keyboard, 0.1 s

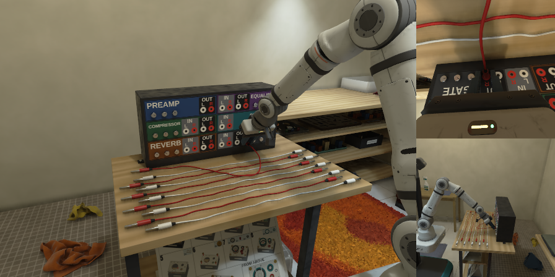R 146 362 937, -23 76 60, -93 0 -36, 22. Base. Camera 422, 0 35 94, 100 1 0

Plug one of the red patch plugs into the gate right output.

> d2 f2 s7 k2 l1
